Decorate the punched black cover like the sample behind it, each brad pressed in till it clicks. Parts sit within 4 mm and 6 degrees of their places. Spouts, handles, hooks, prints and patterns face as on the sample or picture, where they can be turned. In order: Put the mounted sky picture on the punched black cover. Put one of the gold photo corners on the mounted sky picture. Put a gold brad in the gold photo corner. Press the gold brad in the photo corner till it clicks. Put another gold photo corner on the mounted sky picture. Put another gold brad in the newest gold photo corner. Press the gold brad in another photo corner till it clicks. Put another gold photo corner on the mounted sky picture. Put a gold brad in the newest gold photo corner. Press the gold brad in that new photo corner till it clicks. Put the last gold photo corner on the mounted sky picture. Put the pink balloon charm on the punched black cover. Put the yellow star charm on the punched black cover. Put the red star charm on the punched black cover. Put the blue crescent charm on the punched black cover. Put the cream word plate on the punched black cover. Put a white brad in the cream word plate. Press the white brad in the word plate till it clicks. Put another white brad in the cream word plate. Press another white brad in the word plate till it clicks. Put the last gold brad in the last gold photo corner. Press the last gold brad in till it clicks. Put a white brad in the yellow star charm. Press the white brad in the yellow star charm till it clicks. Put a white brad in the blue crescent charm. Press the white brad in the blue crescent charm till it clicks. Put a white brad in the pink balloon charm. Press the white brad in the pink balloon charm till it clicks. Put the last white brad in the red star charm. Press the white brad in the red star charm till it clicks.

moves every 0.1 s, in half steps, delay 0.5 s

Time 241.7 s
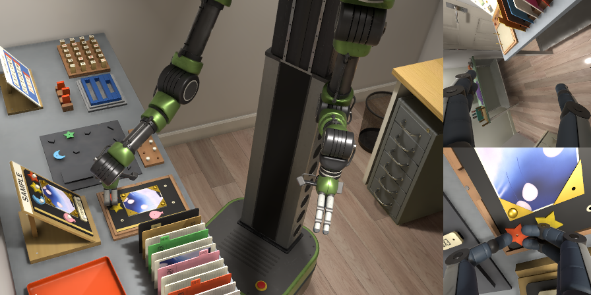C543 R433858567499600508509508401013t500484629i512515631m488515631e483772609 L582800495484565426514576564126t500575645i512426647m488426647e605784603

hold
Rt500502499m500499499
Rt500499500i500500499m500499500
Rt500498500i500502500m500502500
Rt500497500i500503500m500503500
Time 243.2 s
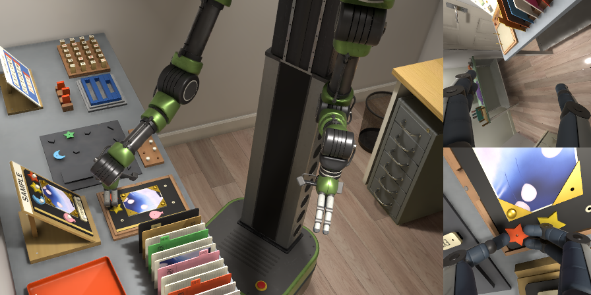C543 R433859566499600508509508401020t500481629i512518630m488518630e483772609 L582800495484565426514576564126t500575645i512426647m488426647e605784603

R501488502
Ri500499500
hold
hold
R501498502
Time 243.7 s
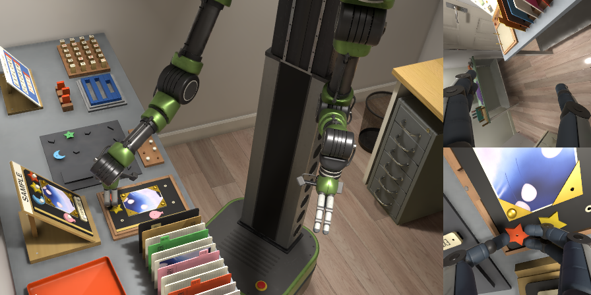C543 R433858566499600508509508401021t500481629i512519631m488518630e483772609 L582800495484565426514576564126t500575645i512426647m488426647e605784603

hold
hold
R501486502t500491500i500508500m500508500
R498474505t500489500i500511500m500511500
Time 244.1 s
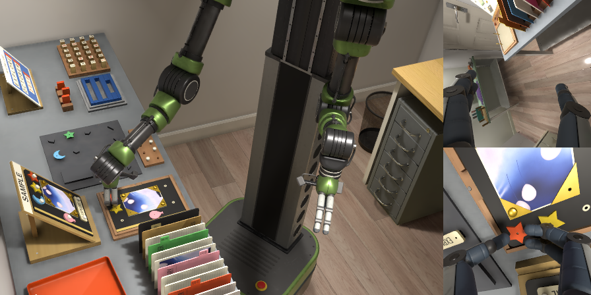C543 R433857566499600508509508401020t500481629i512518631m488518630e483772609 L582800495484565426514576564126t500575645i512426647m488426647e605784603

R484466518500494500500m500509500
R464468537500488500500
R438478561498480501500
R414488581498472501500
R400496596498464501500
R392498604498458501500
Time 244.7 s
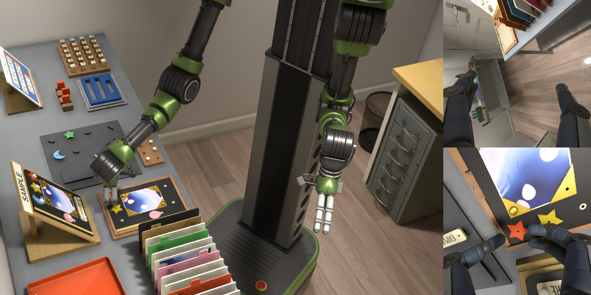C543 R432855566499600508509508401036t500472629i512526631m488526631e484773610 L582800495484565426514576564126t500575645i512426647m488426647e605784603

R390498608498454501500
R388498609498452501500
R386498610500452500500
R388500609500454500500
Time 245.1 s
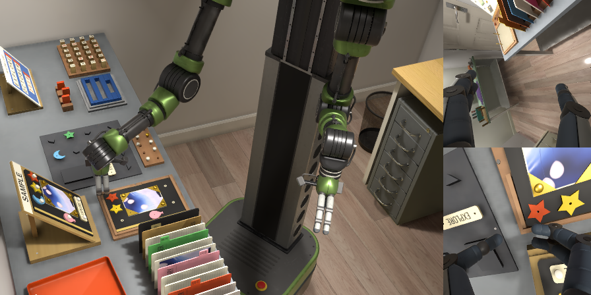C543 R422851576499600507521507402042t500470629i512529631m488529631e483775616 L582800495483565426514576564126t500575645i512426647m488426647e605784603

R395502601501460502500
R407506589499468503500
R428508567499480503500
R450510548498488501500
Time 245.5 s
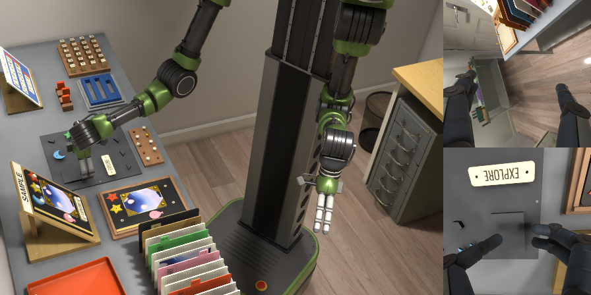C543 R404851593498600505544505411042t500470629i512529631m488529631e481777624 L582800495483565426514576564126t500575645i512426647m488426647e605784603

R474508528
hold
hold
R500498500501500502500
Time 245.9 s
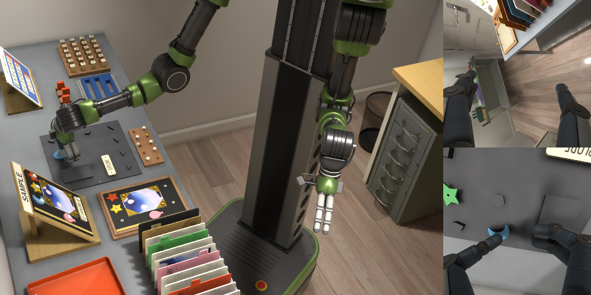C543 R387852609497600504563505422042t500470629i512529631m488529631e476777630 L582800495483565426514576564126t500575645i512426647m488426647e605784603

hold
hold
R503498501
R503498501
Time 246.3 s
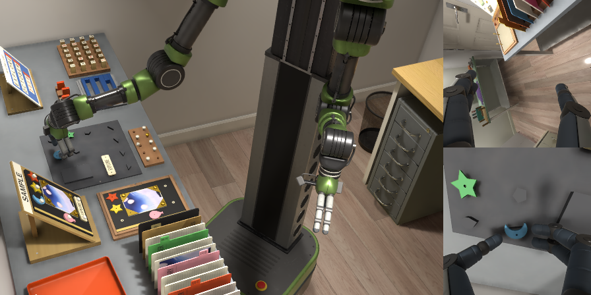C543 R382854613497600504565505424042t500470629i512529631m488529631e472775631 L582800495484565426514576564126t500575645i512426647m488426647e605784603

hold
hold
hold
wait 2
R502498499
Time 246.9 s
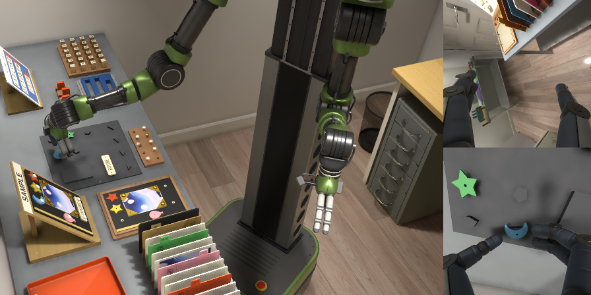C543 R382854613496600504565505424042t500470629i512529631m488529631e472775631 L582800495484565426514576564126t500575645i512426647m488426647e605784603

hold
hold
R503512501
R503524501
R503532501
R503528501
R503518501
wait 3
